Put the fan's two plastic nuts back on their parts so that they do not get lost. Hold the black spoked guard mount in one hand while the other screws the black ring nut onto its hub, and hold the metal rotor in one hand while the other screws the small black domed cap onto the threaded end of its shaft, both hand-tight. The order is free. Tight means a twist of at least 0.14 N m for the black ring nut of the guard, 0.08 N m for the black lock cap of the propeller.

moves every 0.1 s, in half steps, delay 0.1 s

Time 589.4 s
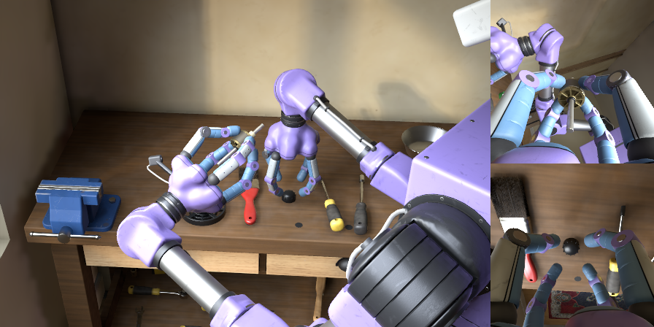C536 R528752584500600500573500431062t500459678i541500679m500541679r460500679 L499688532569466564441423523037t500528677i529500678m500471678r473500677

R497522497t500501501i498500500m500498500r502500500 Lt501479488i468502481m503528483r524500486
R495542494t500502500i495500499m500495499r504500499
R496544495t500508497i487500495m500487495r512500496
R499530498t500501500i499500500m500499500r500500501
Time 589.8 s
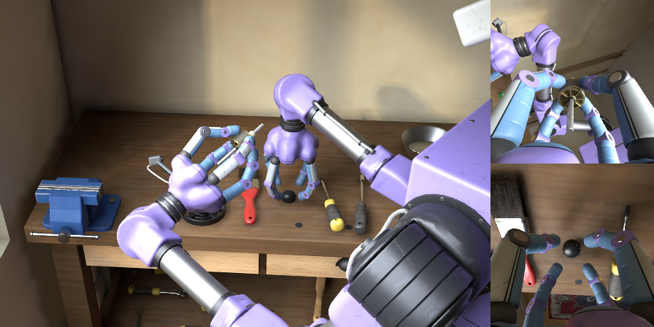C536 R528756583500600500573500431060t500460679i539500679m500539679r461500679 L499688532569466564441423523037t500528677i529500678m500471678r473500677

Ri503500501m500503501r497500501 Lt501479488i469502482r524501487
hold
R500502500
hold
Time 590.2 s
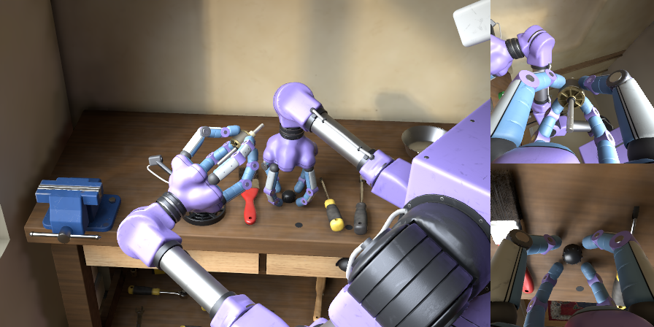C536 R528760583500600500573500431056t500462679i537500679m500538678r462500678 L499688532569466564441423523037t500528677i529500678m500471678r473500677

hold
Rt500511500i489500500m500489500r511500500
hold
Rt500512500i488500500m500488500r512500500
Rt500511500i488500500m500488500r512500500
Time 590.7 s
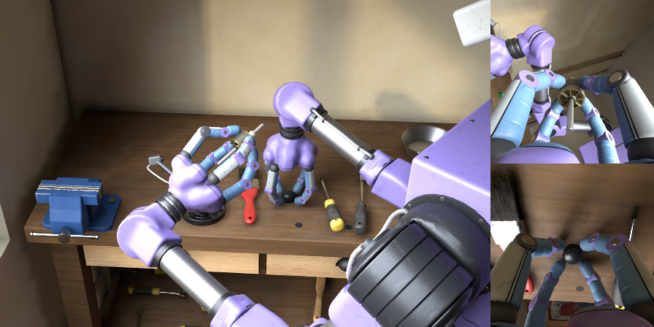C536 R528760583500600500573500431039t500471679i529500679m500530679r470500679 L499688532569466564441423523037t500528677i529500678m500471678r473500677

Rt500505498i493500497m500493497r507500497
Rt500514493i480500490m500480490r520500490 Lt501479488i468502481r523501487
Rt500520487i471500481m500470481r529500481
Rt500521488i470500481m500469481r530500482
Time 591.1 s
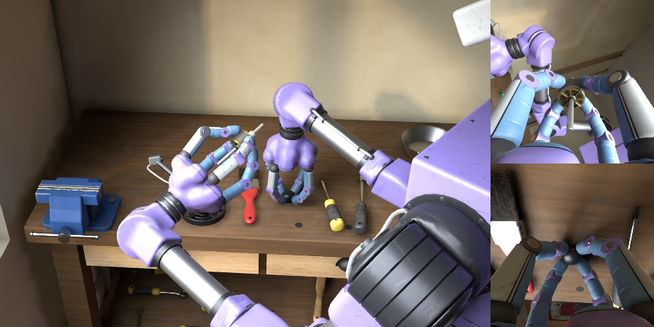C536 R528760583500600500573500431026t500478678i522500678m500523678r477500677 L499688532569466564441423523037t500528677i529500678m500471678r473500677

Rm500470481r529500482
hold
hold
R500484500501496502500
R502466499501490504500
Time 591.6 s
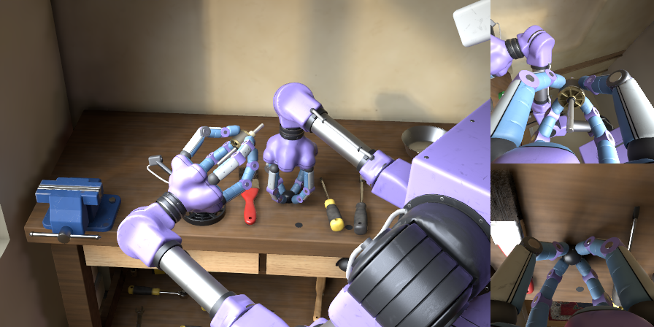C536 R528760583500600500573500431024t500479677i522500677m500522677r478500677 L499688532569466564441423523037t500528677i529500678m500471678r473500677

R502440499500482513500 Lt501479488r522501488
R503420500498472522500
R504398499499462534500
R507384497498456542500
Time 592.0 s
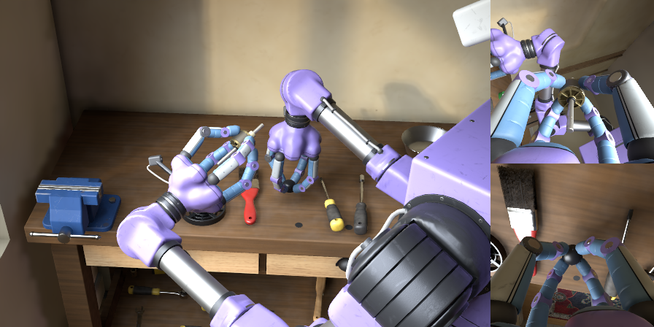C536 R528749583491600500580507441024t500479677i522500677m500522677r478500677 L499688532569466564441423523037t500528677i529500678m500471678r473500677

R512380490498458548500 Lt501479488
R516378485496462552500 Lt501479488
R518380478491468553500 Lt501479488
R521382472487472551500 Lt501479488
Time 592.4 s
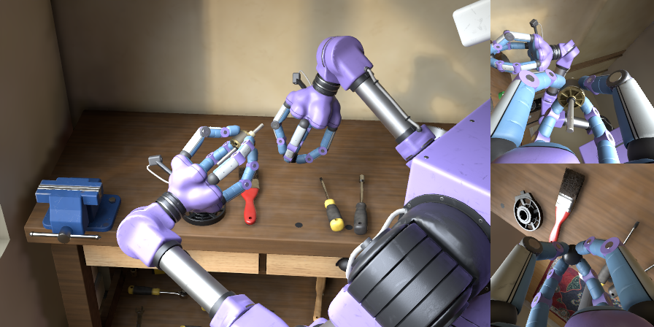C536 R529724581460591493587536466024t500479677i522500677m500522677r478500677 L499688532569466564441423523037t500528677i529500678m500471678r473500677

R521384468482476548500 Lt501479488
R521382465480478545500 Lt501479488r522501489
R521384465477476542500 Lt501479488
R517386463477474539500 Lt501479488
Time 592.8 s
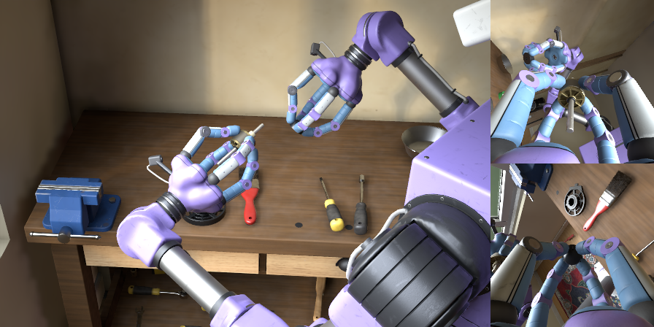C536 R532700574435572476576560476024t500479677i522500677m500522677r478500677 L499688532569466564441423523037t500528677i529500678m500471678r473500677

R501394450482470538500 Lt501479488
R481410438486466537500 Lt501479488
R455450431490468536500r528499483 Lt501479488
R435490432491472530500 Lt501479488
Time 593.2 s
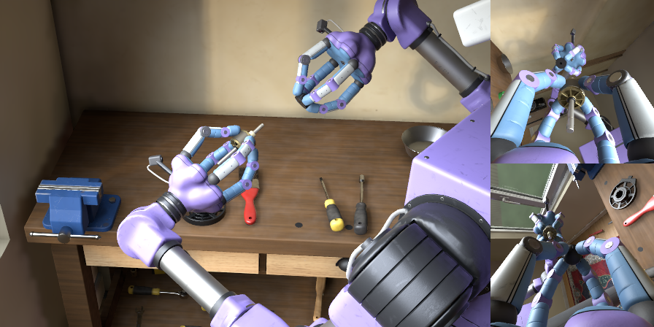C536 R532677562427550454562576483024t500479677i522500677m500522677r478500677 L499688532569466564441423523037t500528677i529500678m500471678r473500677

R436512443494480521500 Lt501479488
R451518458496488511500 Lt501479488r521501489
R467516472 Lt502479488
R478512482 Lt502479488i467501481
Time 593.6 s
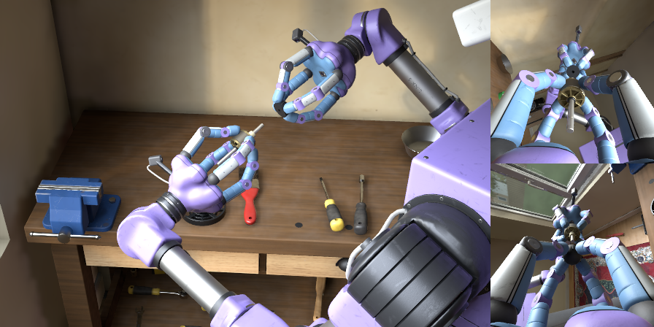C536 R521677550428536441552585488024t500478677i522500677m500522677r478500677 L499688532569466564441423523037t500528677i529500678m500471678r473500677

R488506492 Lt502479488
R497502497 Lt502479488
R500500500501500502500 Lt502479488i468502481
Lt502479488
